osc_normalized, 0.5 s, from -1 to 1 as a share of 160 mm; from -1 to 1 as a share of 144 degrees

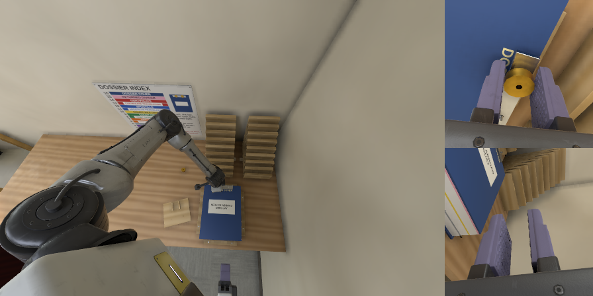R 103 -68 159, 77 63 -9, 7 6 100, 20. L 341 208 86, 0 0 -100, 67 74 0, 28. Base. Head 42 62. Camera 208 43 950, 35 31 -88, 67 -74 0

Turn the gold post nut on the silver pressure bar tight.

[0.000, 0.000, 0.000, 0.000, 0.000, 0.000, 0.56, 0.002, -0.001, 0.000, -0.002, -0.002, -0.117, 1.00, 0.000, 0.000, 0.000, 0.000, 0.000]
